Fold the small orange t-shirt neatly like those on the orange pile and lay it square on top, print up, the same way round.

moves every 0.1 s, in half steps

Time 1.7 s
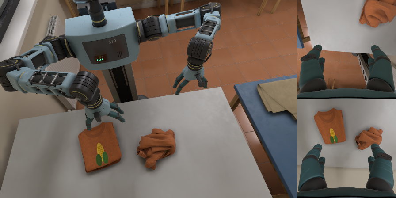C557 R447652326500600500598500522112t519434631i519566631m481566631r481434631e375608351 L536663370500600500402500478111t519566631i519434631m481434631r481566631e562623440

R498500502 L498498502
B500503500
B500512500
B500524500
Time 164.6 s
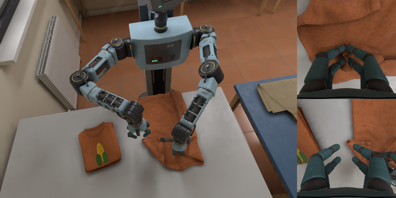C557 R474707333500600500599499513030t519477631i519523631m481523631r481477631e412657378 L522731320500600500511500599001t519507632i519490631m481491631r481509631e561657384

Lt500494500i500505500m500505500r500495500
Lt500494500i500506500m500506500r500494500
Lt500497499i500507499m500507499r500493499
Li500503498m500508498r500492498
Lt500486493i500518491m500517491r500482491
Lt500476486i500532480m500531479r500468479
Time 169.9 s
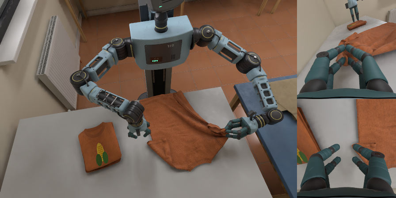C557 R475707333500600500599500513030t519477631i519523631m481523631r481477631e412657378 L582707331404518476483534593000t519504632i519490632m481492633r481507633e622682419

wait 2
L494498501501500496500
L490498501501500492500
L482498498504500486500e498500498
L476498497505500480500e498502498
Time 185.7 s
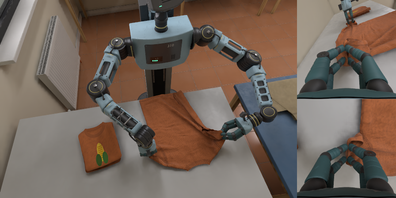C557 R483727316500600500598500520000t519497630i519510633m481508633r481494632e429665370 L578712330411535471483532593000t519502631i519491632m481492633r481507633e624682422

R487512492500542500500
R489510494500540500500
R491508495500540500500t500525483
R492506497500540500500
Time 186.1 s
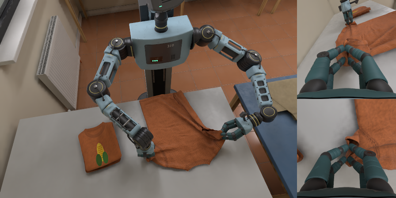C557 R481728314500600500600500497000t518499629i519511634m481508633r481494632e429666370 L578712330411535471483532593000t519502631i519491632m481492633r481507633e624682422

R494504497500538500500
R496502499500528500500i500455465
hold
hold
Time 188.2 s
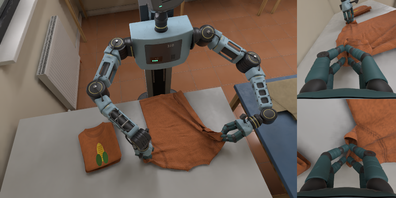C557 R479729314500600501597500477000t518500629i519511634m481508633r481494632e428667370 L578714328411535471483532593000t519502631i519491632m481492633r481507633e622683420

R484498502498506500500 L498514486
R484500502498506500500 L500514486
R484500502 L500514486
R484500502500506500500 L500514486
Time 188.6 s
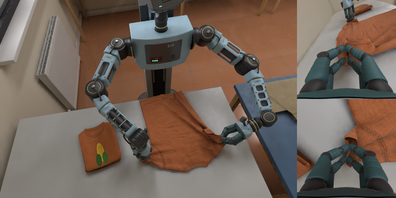C557 R477729314500600500597500474000t518500629i519511634m481508633r481494632e426667371 L579716325411535471483532593000t519502631i519491632m481492633r481507633e620684417

R484500502 L500514486
R484500502500506500500 L500514486
R484500502500506500500 L500514486
R484498502500506500500e496494499 L500514486
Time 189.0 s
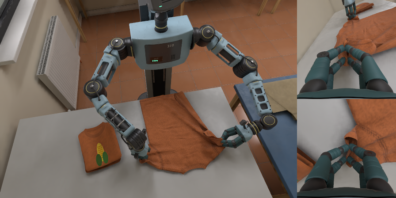C557 R474730313500600500596500471000t518500629i519511634m481508633r481494632e425667372 L579719323411535471483532593000t519502631i519491632m481492633r481507633e617685413

R484498502500506500500 L498514486
R484498500 L500514486
R484500500500506500500 L500514486
R484500502500506500500 L500514486
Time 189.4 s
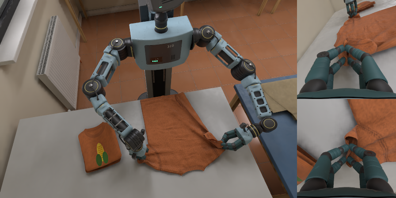C557 R472729313500600500595500468000t518500629i519511634m481508633r481494632e423666372 L579721320411535471483532593000t519502631i519491632m481492633r481507633e614686410

R484500502500506500500 L500514486
R484500502500506500500 L500514486
R486500502 L500512488
R488500502500504500500 L499508492
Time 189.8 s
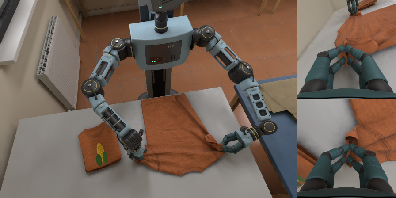C557 R470730313500600500594500465000t518500629i519511634m481508633r481494632e422666373 L579724317411535471483532593000t519502631i519491632m481492633r481507633e609686406

L499506496
R494498501
hold
hold
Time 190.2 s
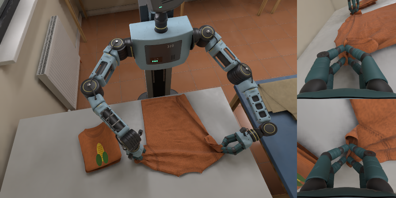C557 R469730313500600500593500464000t518500629i519511634m481508633r481494632e421667373 L579725316411535471483532593000t519502631i519491632m481492633r481507633e608686404

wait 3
L497496504
hold
L495496503
hold
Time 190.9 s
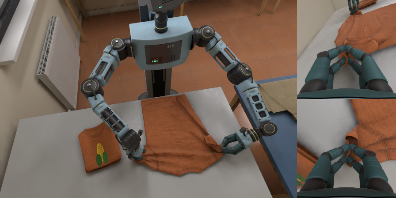C557 R469730313500600500593501464000t518500629i519511634m481508633r481494632e421666373 L579725316411535471483532593000t519502631i519491632m481492633r481507633e608686404

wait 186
L499498504t500475482i500539470m500540468r500461469
R500500502 L501498504t500489491i500525484m500525483r500476483
L503500505t500510499i500500496m500499495r500502496
R500502502 Lt500517500i500486499m500486498r500515499
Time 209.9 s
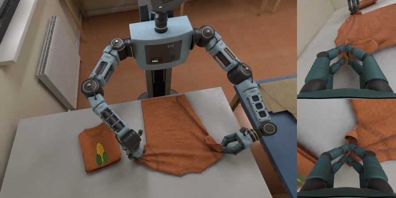C557 R469730313500600500593500464000t518500629i519511634m481508633r481494632e421667373 L579725317411535471483532593000t519505630i519491631m481491632r481508631e608686404

L501500504t500521501i500484500m500483499r500517500
R500502502 Lr500516501
L501498504t500507500i500494500m500493500r500507500
R499502504 L501498504t500501500m500499500r500502500
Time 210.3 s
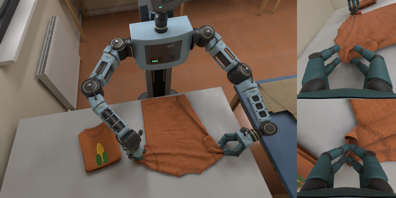C557 R469730313500600500593501464000t518500629i519511634m481508633r481494632e421667373 L580725317411535471483532593031t519525631i519477631m481476631r481524631e608686404

L501498504t500499500r500499500
R500502502 L501500504
Lt500499500
R500500502
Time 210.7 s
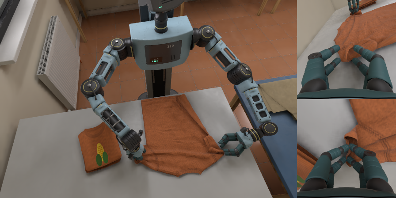C557 R469731313500600500593501464000t518500629i519511634m481508633r481494632e421667373 L580725317411535471483532593030t519524631i519477631m481477631r481523631e608686404

hold
hold
L517492508t500501500i500499500m500499500r500501500
L537486513
L548478517
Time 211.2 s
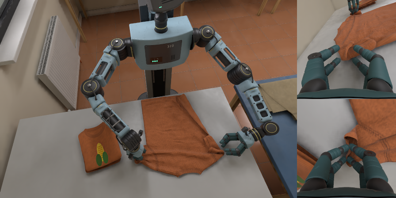C557 R469731313500600500593501464000t518500629i519511634m481508633r481494632e421667373 L583725317411535471483532593031t519524631i519476631m481476631r481523631e608686404

L550474519
L542472520
L532468519500500498500
L519460523500502488500
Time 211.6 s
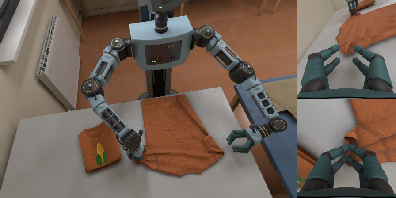C557 R469731313500600500593501464000t518500629i519511634m481508633r481494632e421667373 L589721319411535471483533593032t519524631i519476631m481476631r481524631e610684405

L510452530499504478500
L502444543498504469500
L496442554499504465500
L491446561499506464500
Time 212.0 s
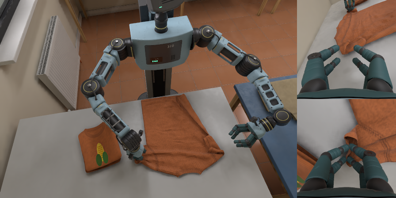C557 R469731313500600500593501464000t518500629i519511634m481508633r481494632e421667373 L592714324415545472488535593032t519524631i519476631m481476631r481524631e620680415

L487456565499506464500
L481470562495510465500
L475484561491516466500
L466494558488520468500
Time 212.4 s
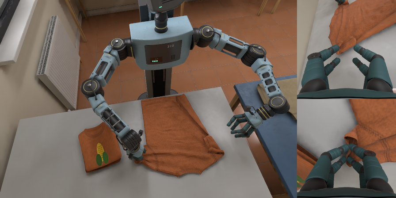C557 R469731313500600500593501464000t518500629i519511634m481508633r481494632e421667373 L589708335426563475501538592032t519524631i519476631m481476631r481524631e628674426

L456496556486522468500
L446498555486522468500
L438496554486522470500
L430496555486522470500e508480517
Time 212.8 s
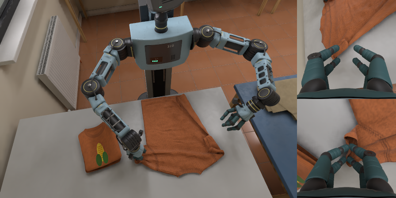C557 R469731313500600500593501464000t518500629i519511634m481508633r481494632e421667373 L582708343436573478519543588032t519524631i519476631m481476631r481524631e630671431

L424496554486522470500
L418498553486522470500
L412498552486522470500
L410498552486522468500
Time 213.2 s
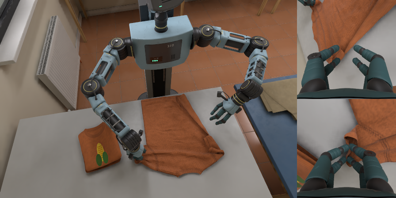C557 R469731313500600500593501464000t518500629i519511634m481508633r481494632e422667373 L569708352447582478536545581032t519524631i519476631m481476631r481524631e631669433

L410498552486522468500
L410498552486522470500
L410498550486522470500
L410498550489524474500
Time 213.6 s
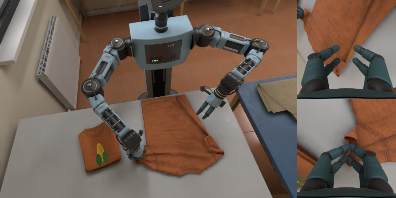C557 R469731313500600500593501464000t518500629i519511634m481508633r481494632e422667373 L555708360459589477554543572032t519524631i519476631m481476631r481524631e629669428

L408500550495526477500
L402502551499528480500e457504419
L396504552501528482500e446504412
L390506553502528482500e433500404
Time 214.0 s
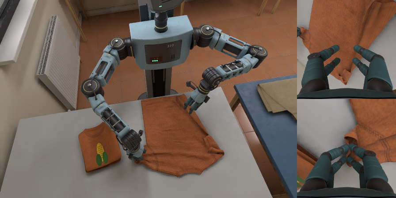C557 R469731313499600500593501464000t518500629i519511634m481508633r481494632e422667373 L540709367468593481569537563032t519524631i519476631m481476631r481524631e623670416

L386508553502526482500
L382508552502526482500
L382510550502526484500
L382510548502528484500
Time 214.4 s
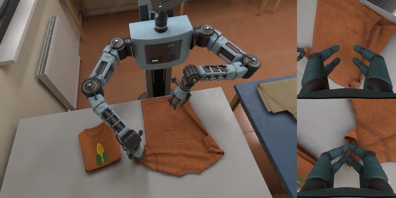C557 R469731313500600500593501464000t518500629i519511634m481508633r481494632e422667373 L522710375475596486580528552032t519524631i519476631m481476631r481524631e609670400

L384512548502528484500
L389514545502528482500
L393514542501526482500
L402516539500526484500
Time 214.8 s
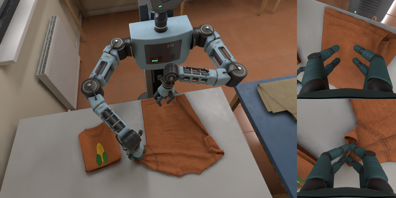C557 R469731313500600500593501464000t518500629i519511634m481508633r481494632e422667373 L506712382482598491589520541032t519524631i519476631m481476631r481524631e588669388

L410516536500526484500
L419518533502524486500
L423522530504520488500e405492489
L426526526505516491500e410498495
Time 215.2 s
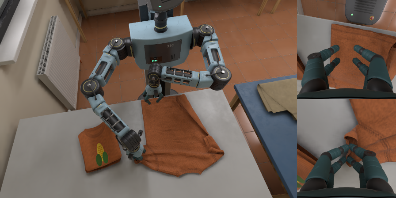C557 R469731313500600500593500464000t518500629i519511634m481508633r481494632e422667373 L490716387491599494596510527032t519524631i519476631m481476631r481524631e570668384

L430530525505514491500
L436532523505514491500
L443532520503514490500
L455526516503514492500
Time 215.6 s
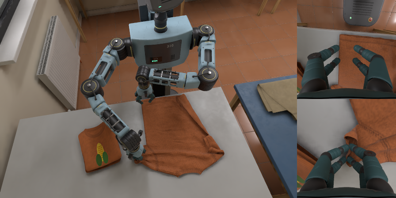C557 R469731313500600500593500464000t518500629i519511634m481508633r481494632e422667373 L479721391497600498598503520032t519524631i519476631m481476631r481524631e556669385

L468518514503514492500
L481510509503510494500
hold
hold
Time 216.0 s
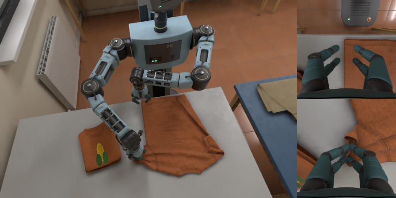C557 R469731313500600500593500464000t518500629i519511634m481508633r481494632e422667373 L474723392501600500599499514032t519524631i519476631m481476631r481524631e550669386

L502500502
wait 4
L504500501
hold
hold
